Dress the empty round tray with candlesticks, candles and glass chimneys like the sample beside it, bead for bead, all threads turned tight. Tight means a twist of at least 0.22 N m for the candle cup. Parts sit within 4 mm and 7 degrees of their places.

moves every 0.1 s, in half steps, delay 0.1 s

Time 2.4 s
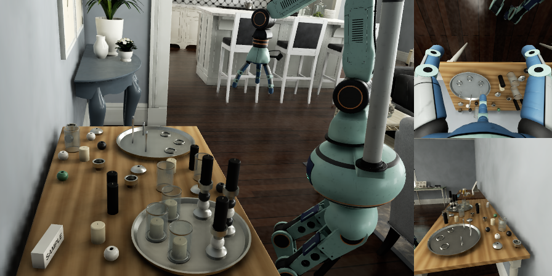C523 R554591603499600500472500404142t500418647i571541647m429541647e619486561

hold
B504501504
B513503515
B525506530
B537510544
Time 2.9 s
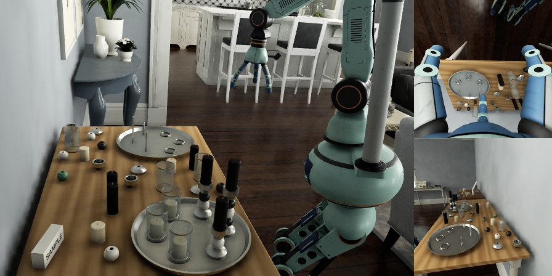C523 R548590600499600500476500403142t500418647i571541647m429541647e614486561

B547514556
B554516564
B559518570
B560518572
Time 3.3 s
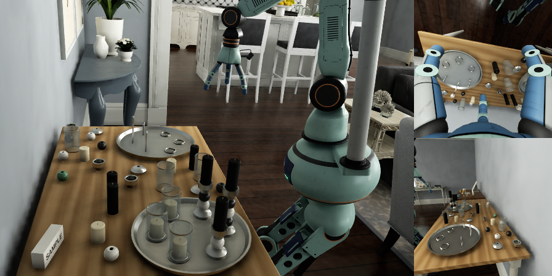C523 R517591583499600500495500400142t500418647i571541647m429541647e590486557

B559518570
B554517565
B548514557
B539511547
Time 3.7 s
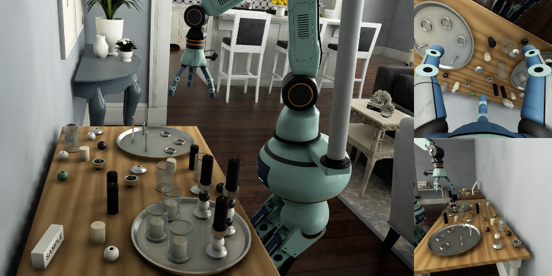C523 R488591558500600500515500401142t500418647i571541647m429541647e565486548

B528508534
B516505520
hold
hold
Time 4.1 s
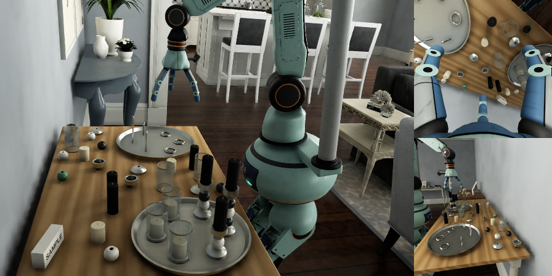C523 R480591548500600500522500402142t500418647i571541647m429541647e557486543

hold
hold
hold
hold
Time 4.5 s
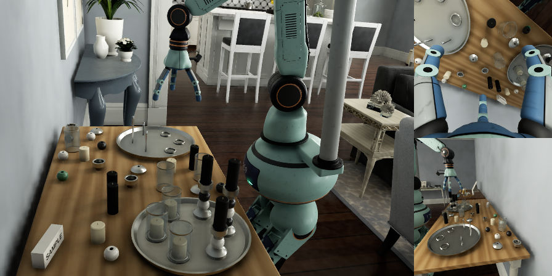C523 R480591549500600500522500402142t500418647i571541647m429541647e558486543

hold
R492504500500506500500t500503500i497498500m503498500
R480512496500510500500t500512500i490494500m510494500
R471526494500512500500i490494500m510494500
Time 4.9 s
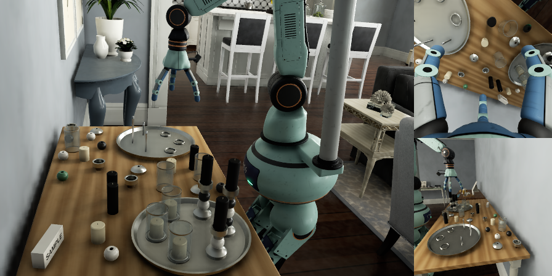C523 R479592548500600500518500402139t500422647i567539647m433539647e555487543

R465538492500512500500t500510500i491495500m509495500
R463550491500512500500t500507499i491495499m509495499
R462556493500512500500t500506500i491495500m509495500
R462558493500512500500t500505500i490495500m510495500
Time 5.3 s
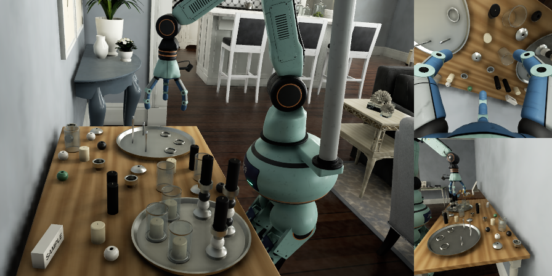C523 R471602547500600500509500400112t500434647i555532647m445532647e543490544

R465558492500512500500t500506500i490494500m510494500
R467558492499512502500t500507500i490494500m510494500
R468558495499512502500t500508500i490494500m510494500
R469560493499512502500t500508500i496498500m504498500
